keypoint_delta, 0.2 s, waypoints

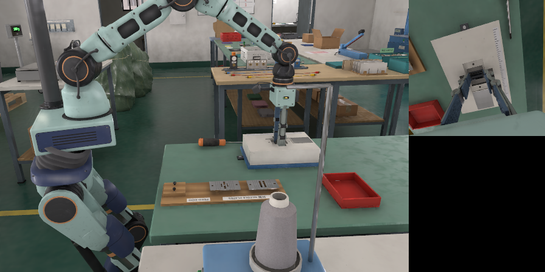R 243 409 1029, 0 100 0, -4 0 100, 38. Base. Camera 480, -1 36 93, 100 2 0

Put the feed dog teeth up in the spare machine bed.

R500500500500500493499500507 B500500500
